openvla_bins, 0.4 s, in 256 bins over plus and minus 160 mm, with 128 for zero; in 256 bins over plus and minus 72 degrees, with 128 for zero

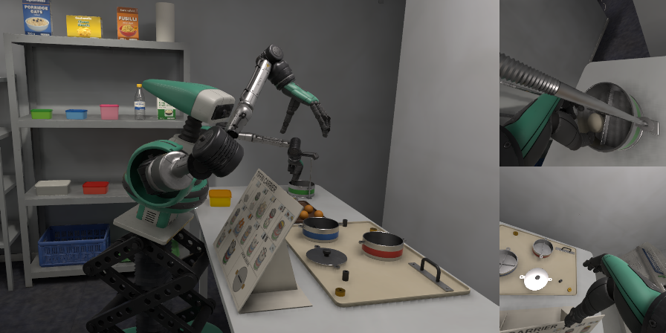R 153 -100 1161, -3 98 21, 98 7 -19, 96, tips 15 -12 123, 21 106 124, 4 106 125, -13 107 122, -28 104 102. L 225 73 2049, -19 94 28, -37 19 -91, 30, tips 15 -15 124, 15 -77 126, 6 -44 74, -10 -40 65, -22 -40 57. Base. Camera 1312, 3 -98 -21

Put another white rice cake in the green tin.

128 128 128 128 128 128 255 128 128 128 128 128 128 128 128 128 128 128 128 128 128 128 131 54 102 128 128 128 84 128 129 128 128 126 128 128 128 128 128 127 129 128 129 128 128 128 128
